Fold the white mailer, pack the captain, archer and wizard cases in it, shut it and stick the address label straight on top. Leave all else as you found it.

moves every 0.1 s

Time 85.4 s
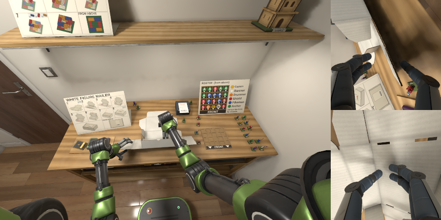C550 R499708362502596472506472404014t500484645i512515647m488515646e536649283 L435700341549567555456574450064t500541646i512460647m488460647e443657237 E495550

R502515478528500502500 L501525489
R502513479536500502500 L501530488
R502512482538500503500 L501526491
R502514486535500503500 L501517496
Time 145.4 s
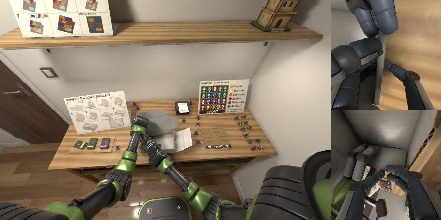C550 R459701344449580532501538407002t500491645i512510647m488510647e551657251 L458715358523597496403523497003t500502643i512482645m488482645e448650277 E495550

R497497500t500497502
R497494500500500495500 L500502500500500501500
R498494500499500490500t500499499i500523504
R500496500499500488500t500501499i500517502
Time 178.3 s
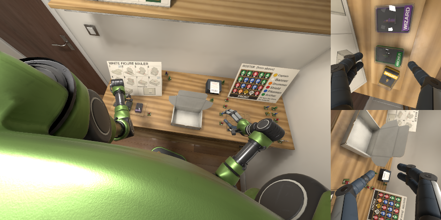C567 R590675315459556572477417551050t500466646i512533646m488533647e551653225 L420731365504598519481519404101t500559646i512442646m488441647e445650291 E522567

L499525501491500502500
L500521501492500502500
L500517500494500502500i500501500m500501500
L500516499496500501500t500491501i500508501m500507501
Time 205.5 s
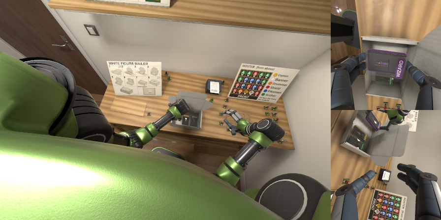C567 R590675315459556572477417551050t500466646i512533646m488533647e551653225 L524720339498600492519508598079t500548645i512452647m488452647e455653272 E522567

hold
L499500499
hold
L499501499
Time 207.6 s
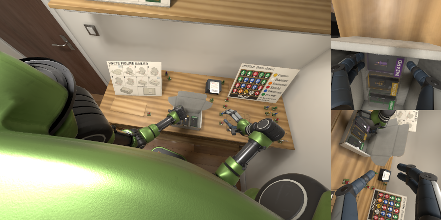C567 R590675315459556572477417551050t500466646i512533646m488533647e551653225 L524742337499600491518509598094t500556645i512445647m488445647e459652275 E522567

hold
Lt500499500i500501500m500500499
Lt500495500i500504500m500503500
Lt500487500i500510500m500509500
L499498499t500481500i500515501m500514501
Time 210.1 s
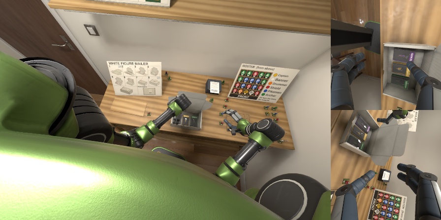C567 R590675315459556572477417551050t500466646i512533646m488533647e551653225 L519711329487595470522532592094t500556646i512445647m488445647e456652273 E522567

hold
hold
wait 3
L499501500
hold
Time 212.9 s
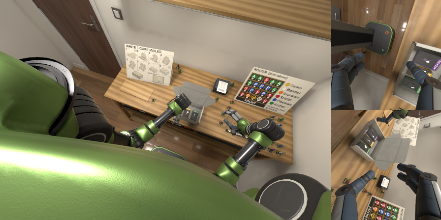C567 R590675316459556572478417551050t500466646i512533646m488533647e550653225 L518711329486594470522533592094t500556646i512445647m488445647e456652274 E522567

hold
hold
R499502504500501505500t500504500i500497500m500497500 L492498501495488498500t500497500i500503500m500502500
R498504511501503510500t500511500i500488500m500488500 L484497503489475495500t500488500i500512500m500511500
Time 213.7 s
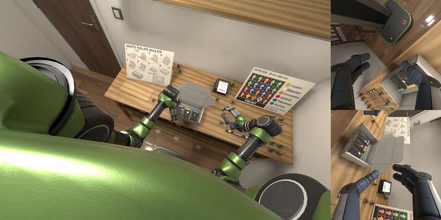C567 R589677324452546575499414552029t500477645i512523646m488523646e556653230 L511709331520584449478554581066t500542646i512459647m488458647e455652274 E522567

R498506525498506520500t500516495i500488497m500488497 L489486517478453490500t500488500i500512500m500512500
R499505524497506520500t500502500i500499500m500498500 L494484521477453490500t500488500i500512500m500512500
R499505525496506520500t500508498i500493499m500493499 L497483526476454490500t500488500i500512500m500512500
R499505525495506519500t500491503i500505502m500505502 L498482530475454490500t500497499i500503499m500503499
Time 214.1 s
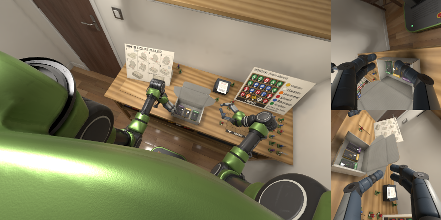C567 R588679333447535577524419554016t500485643i512518645m488517645e563652237 L510703339560564452449577539038t500527646i512473647m488471647e455652278 E522567

R499505525494506519500 L499481536473455490500t500487496i500510497m500511497
R499504525493506519500 L500480541472456491500t500499500i500501500m500503500
R499504525492506518500 L502479546469458491500t500488497i500509498m500510498
R498504525491505518500 L503480549467459492500t500502502i500500501m500500501
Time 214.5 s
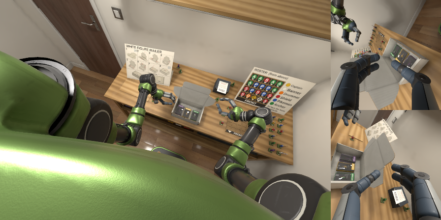C567 R588681343446529579547433557025t500478645i512521646m488520647e569650245 L511695354588542476453586480025t500520644i512479646m488478646e455651286 E522567

R497504525490505517500 L506481551464462493500t500495499i500504499m500504499
R496504525489504517500 L508482552462464493500t500505502i500498501m500498501
R495504525487504516500 L513482551459467494500m500499501
R494504524487504515500 L517483548457471495500i500498501
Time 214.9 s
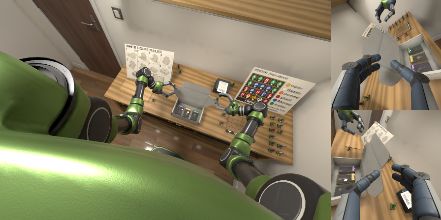C567 R587683352444528578562453562025t500478645i512521646m488521647e575646253 L514689373596529503482566427023t500520645i512480646m488480646e455648299 E522567

R494503519489503513500 L519485539462478497500i500499501
R494502514491502509500 L517489527470485498500
R496500507495501505500 L511493514482492499500
L504496505492496500500
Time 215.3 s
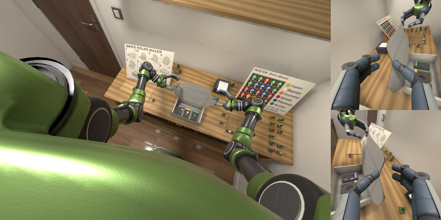C567 R585684358442530576569469565026t500478645i512521646m488521647e578643259 L520685385595529512502532405026t500522645i512479647m488479647e456643310 E522567

hold
R499499498500500500500
L500499498
hold
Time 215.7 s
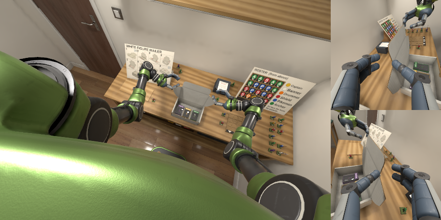C567 R585684359442530576570470565026t500478645i512521646m488521647e579643260 L521684385595530513503530405026t500522645i512479647m488479647e457643311 E522567

R499500500 L501500499
R497500504499500501500 L507500500
R492500509 L514500499499499499500
R485500512499500502500 L522499495498499499500
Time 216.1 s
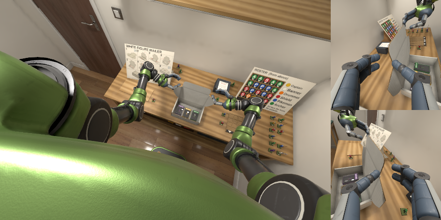C567 R584684360442530576570471565026t500478645i512521646m488521647e579643261 L523684385595530513504530405026t500522645i512479647m488479647e458642311 E522567

R479500512499501502500t500503500i500496500m500496500 L525499492498499500500t500496500i500504500m500504500
R479499509499501502500t500504500i500495500m500495500 L523499491498499500500t500495500i500505500m500505500
R483499505m500495500 L517499492498499500500t500495500i500505500m500505500
R490499502499500501500t500504500i500495500m500495500 L510499494t500495500i500505500m500505500
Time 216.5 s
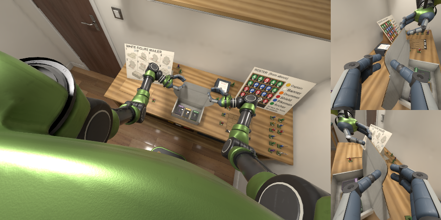C567 R577685364442530576571473565018t500481645i512517647m488517647e576643262 L531684383595530513505527404018t500518645i512483647m488483647e460643310 E522567

R495499500t500504500i500495500m500495500 Lt500495500i500505500m500505500
Rt500504500i500495500m500495500 Lt500495500i500505500m500505500
Rt500504500i500495500m500495500 Lt500495500i500505500m500505500
Rt500504500i500495500m500495500 Lt500495500i500505500m500505500
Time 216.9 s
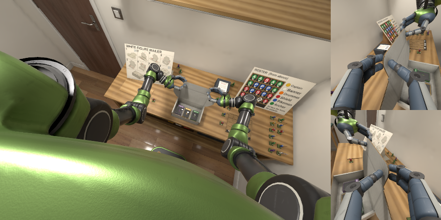C567 R576685364442530575571474565009t500486645i512513647m488512647e576643262 L532684382594530513505526404007t500513646i512488647m488488647e460643309 E522567

Rt500504501i500498500m500495500 Lt500500499i500506500m500505500
Rt500504501i500500499m500495500 Lt500501500i500501500m500505500
Rt500500499i500498499m500499500 Lt500498499i500502499m500503500
Rt500510495i500489496m500492496 Lt500487495i500510495m500507496
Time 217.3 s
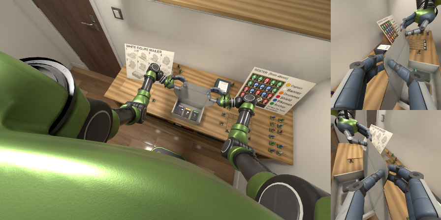C567 R576685364442530575571474565004t500489646i512512647m488507647e576643262 L532684382594530513505526404004t500513646i512489648m488493647e460643309 E522567

Rt500520488i500480491m500485491 Lt500476488i500519491m500515492
Rt500527483i500475488m500479488 Lt500470482i500525487m500520488
Ri500478488 Lt500473483
Rt500524485i500478489 Lt500474484i500523488
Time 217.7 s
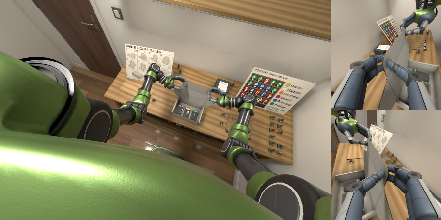C567 R576685364441530575571474565000t500492643i512508646m488505645e576643262 L533684382595530513505526404000t500508644i512491646m488494646e460643309 E522567

Rt500524486
Lt500475485m500520488
R500499498502500498500 L498499498502500500500
R498499492509496489500 L496499493513504501500
R495499485517492479500 L493499486526508503500
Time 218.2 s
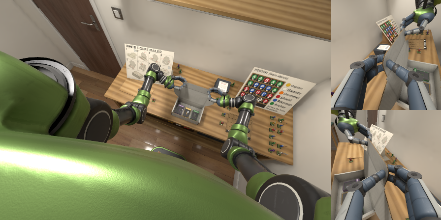C567 R575685364441529575569469566000t500492643i512508646m488505645e575643261 L532684381595530513503530405000t500508644i512491646m488495645e460643308 E522567

R493501480521490473500 L491501481534510505500
R493503479522489471500 L491503480537511506500
R493506479522489471500 L491506481536511506500
R494508481521490472500 L491508483535510505500
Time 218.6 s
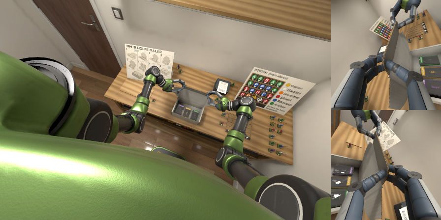C567 R573685358441529575544433560000t500492643i512508646m488504645e569648253 L530685375595529513489567426000t500508644i512491646m488496645e459648298 E522567

R495511483521490472500 L492511485534510505500
R496513485520490472500 L493513486534510506500
R496515486520490472500 L493515487534510506500
R497516487520490472500 L494516488534509506500
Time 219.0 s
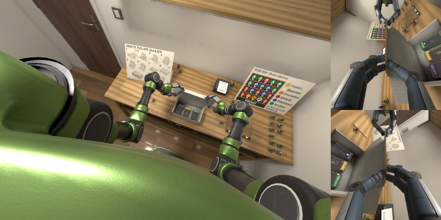C567 R571689353441529575515412546000t500492643i512507645m488504645e563651243 L528689371595529512479588457000t500508644i512493645m488495645e456651287 E522567

R498517489521490472500 L494517490534510506500
R499518491522490471500i500481491 L495518492535510506500
R500519493522490470500 L496518495537510506500i500519491
R500519496523489469500 L497518497539511506500
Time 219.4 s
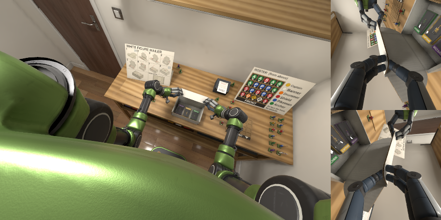C567 R570695350441529575474405516000t500491644i512506645m488505645e558652235 L527695368595529512471595506000t500509645i512494645m488495645e454652278 E522567

R501519498524489468500 L498518499540512507500
R502518500523489468500 L499517501539511507500
R502514500516492476500 L499513501528507506500
Rt500520488i500486493m500484493 Lt500478488i500515493m500515494
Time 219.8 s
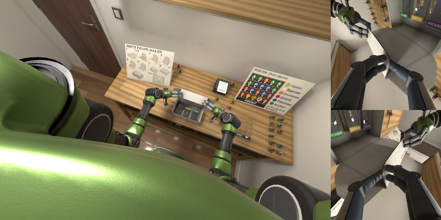C567 R570699351441528576445418487000t500490645i512507646m488506644e555653231 L527699369595528513470582548000t500510645i512493646m488494644e453653273 E522567

Rt500508497i500495498m500494498 L498505499504501503500t500492497i500505498m500506499
Rt500499500i500501500m500500501 Lt500501500i500499500m500500501
Rt500498500i500502500m500502500 Lt500502499i500498500m500498500
Rt500497500i500503500m500502500 Lt500503499i500496500m500497500
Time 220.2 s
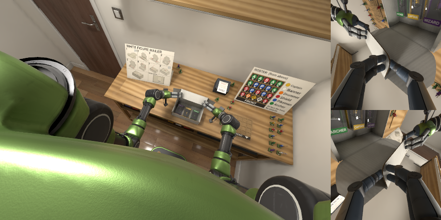C567 R570701351442529576440422483004t500488645i512509646m488509645e555653230 L527701368595529513469578554003t500512646i512492646m488492645e452653272 E522567

Rt500496499i500503499m500503499 Lt500503499i500496499m500497499
Rt500491500i500511500m500510501 Lt500510500i500488500m500488501
Ri500513500m500512501 Lt500509500i500488500m500486501
Ri500513500m500513501 Li500489501m500485502
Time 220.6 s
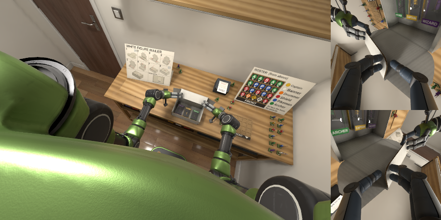C567 R570701350442530576439422484020t500481645i512518646m488517646e555653229 L526701368595530513468578554020t500520645i512482646m488483645e452653271 E522567

Ri500508500m500506501 Lt500502500i500493501m500495501
Rt500499500i500505500m500501500 Lm500500501
Ri500502500m500498500
R500498498498501502500i500499500m500498500 L500498499497499499500m500502500
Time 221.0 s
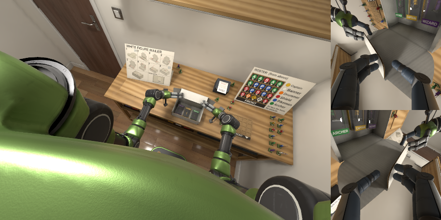C567 R570701350442530575439422484029t500478645i512527646m488522646e555653229 L526701368595530513468578554028t500522645i512475647m488478646e452653271 E522567

R499491496489506516500i500498500 L499492497481494497500i500501500
R498484494477512530500i500496500 L498484495463488495500i500502500m500501500
R499480494470515538500i500496500 L497480495452485493500i500503500
R501479495469515539500i500496500 L496479497450485493500i500504500
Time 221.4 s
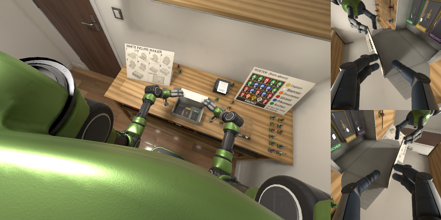C567 R570697349442529576464407509028t500478645i512525646m488521646e556653232 L526697367595529514469593519027t500522645i512476647m488479646e453653274 E522567

R507481496471514537500i500496500 L493481502454486494500i500504500
R513482496474512533500 L488482507459488494500
R525485493479510527500 L477485512466490495500i500501500
R535488490483508521500 L468488516473492497500
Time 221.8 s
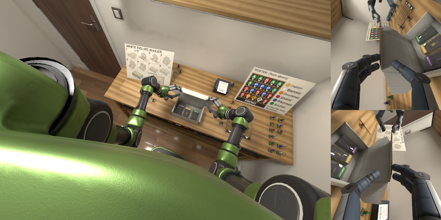C567 R574691347442530576508410542026t500478645i512521646m488521646e561652239 L522691369594530514477590464025t500522645i512479647m488479646e454652283 E522567

R535494491483511514500 L469494518478490502500
R529501496479514508500 L476501517480486509500
R523510502474518504500 L484510517478482515500
R520517506470521503500 L489518519476479518500
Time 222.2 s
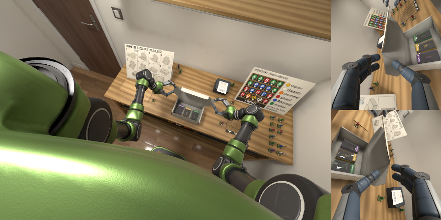C567 R586691346451542576529425560026t500478645i512521646m488521646e566650244 L512691375589542520479575437025t500522645i512479647m488479646e454650290 E522567

R517523510468523503500 L495523520475477520500
R515526512468523504500 L498526519475477520500
R512523510472520503500 L499522515478480517500
R508517507479515502500 L499517511483485513500
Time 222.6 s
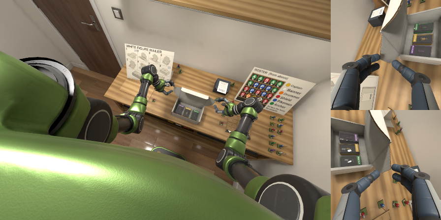C567 R592700349468568566551453573026t500478645i512521646m488521646e571647253 L510700383569568525485547413025t500522645i512479647m488479646e458647299 E522567

R504509503488509501500 L499509505490491508500
R501503500 L499503501
hold
hold
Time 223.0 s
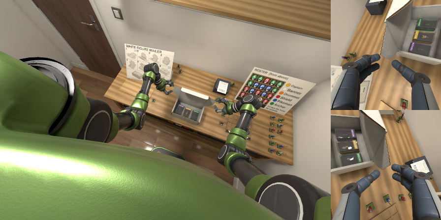C567 R593703350472575561557462573026t500478645i512521646m488521646e572646256 L510703384562575524489538408025t500522645i512479647m488479646e459646302 E522567

hold
hold
hold
hold
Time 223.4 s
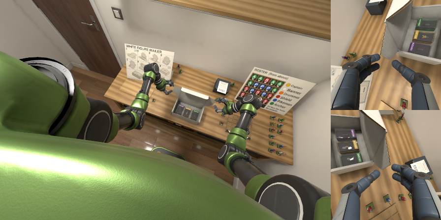C567 R593703350472574561557462573026t500478645i512521646m488521646e572646256 L510703384562575524489538408025t500522645i512479647m488479646e459646303 E522567

L501499499
hold
hold
hold
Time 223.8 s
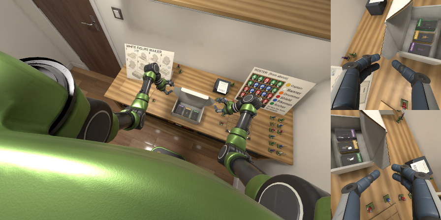C567 R593703350472574561557462573026t500478645i512521646m488521646e572646256 L510703384562575524489538408025t500522645i512479647m488479646e459646303 E522567

hold
R498499507497500501500 L509499503497500501500
R495499514494500502500 L518499505495500502500
R487499517 L525499501495500502500
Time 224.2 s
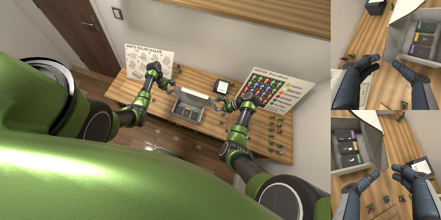C567 R592703353471576558557466574026t500478645i512521646m488521646e574645260 L515703386561576521489534407025t500522645i512479647m488479646e461645306 E522567

R480500514497500501500t500504500i500497500m500497500 L526499495t500496500i500504500m500504500
R478499509i500496500m500496500 L523499491t500495500i500505500m500505500
R481498505t500504500i500496500m500496500 L517498491i500505500
R488498502t500504500i500496500m500496500 L510498493t500495500i500505500m500505500
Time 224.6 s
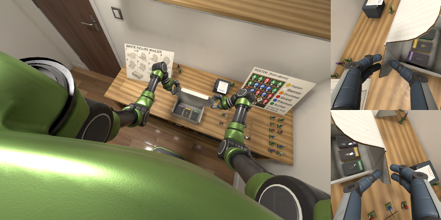C567 R585703357471577556557467575018t500482645i512517646m488518646e572644262 L522703383560577519488533406017t500517645i512484647m488483646e463644306 E522567

Rt500504500i500496500m500496500 Lt500495500i500505500m500505500
Rt500504500i500496500m500496500 Lt500495500i500505500m500505500
Rt500504500i500496500m500496500 Lt500495500i500505500m500505500
Rt500504500i500496500m500496500 Lt500495500i500506500m500505500
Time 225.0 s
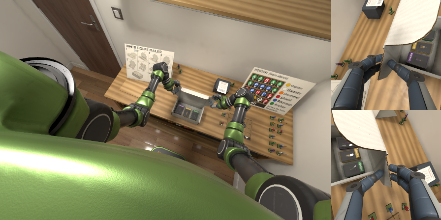C567 R584703357471577556557467575009t500487645i512513646m488513646e572644262 L523703383560577520488533406006t500512645i512489647m488489647e464644306 E522567

Rt500504500i500496500m500496500 Lt500495500i500506500m500505500
Rt500504500i500496500m500496500 Lt500495500i500506500m500505500
Rt500504500i500496500m500496500 Lt500495498i500504498m500504498
Rt500502500i500495500m500496500 Lt500484491i500513493m500512494
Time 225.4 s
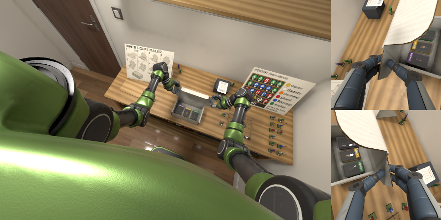C567 R584703357471577556557467575003t500490646i512510647m488510647e572644262 L523703383561577519488533406001t500509646i512492647m488491647e464644306 E522567

Rt500499500i500501500m500495500 Lt500475484i500521488m500520489
Rt500511495i500492497m500492497 Lt500473482i500523487m500522488
Rt500522488i500484492m500485492 Li500523487
Rt500530481i500478488m500479488 Lt500475484
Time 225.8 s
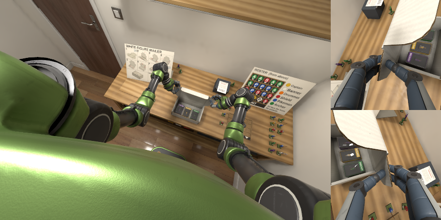C567 R584703357471577556557467575000t500492644i512508646m488508646e571644262 L523703383561577519488533406000t500507644i512493646m488492646e464644306 E522567

Rt500527482
Rt500526483i500478488m500479488 Lt500476485
Rt500525484
Rt500525485
R500499498500502500500 L499499498500498500500
R498499496498512500500 L499499495498488501500
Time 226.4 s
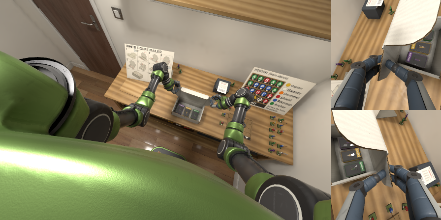C567 R584703357471577556558467575000t500493644i512508646m488507646e571644262 L523703383560577520489533406000t500507644i512493646m488492646e464644306 E522567

R495499492496523501500 L498499491497477502500
R493498489495531502500 L498498487495470502500
R491498489496533503500 L499498486495467501500
R490498490496534503500m500477487 L500498486495466500500
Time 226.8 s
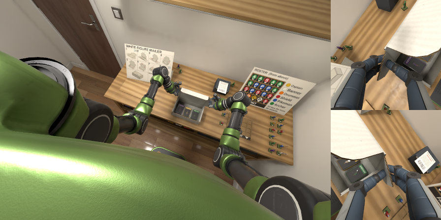C567 R583703355488580559580472554000t500493644i512506645m488509646e566648253 L522703380549580534519528406000t500507644i512494646m488491646e462648296 E522567

R490499492497534504500i500480490m500476487 L502499487495466499500i500521489m500524487
R489499494498534505500 L503499488495466498500
R489500495499534506500 L505500489495466497500
R488500496500534506500 L506500489495466496500
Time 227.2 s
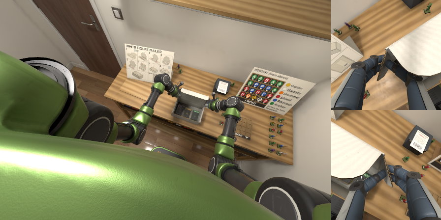C567 R580703353509582556596478516000t500494644i512506645m488509646e560651244 L523703376533582546557522421000t500507644i512494646m488491646e459651286 E522567

R488499497500534506500 L507499489496466495500
R487499498501534507500 L508499489497466494500
R487499500503533507500 L509499490498467493500
R488500501504533507500 L509499492498467493500
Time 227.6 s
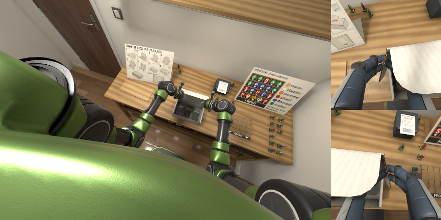C567 R576703352525584549596486475000t500494644i512507645m488508646e556652237 L525703373516584552586514451000t500507644i512494646m488492646e457652278 E522567

R488500501506530506500 L509500492500470491500
R489503493514516507500 L503503487505484485500
R490506484522500506500 L496506481512500480500
R491510476528489504500 L490510477518511478500
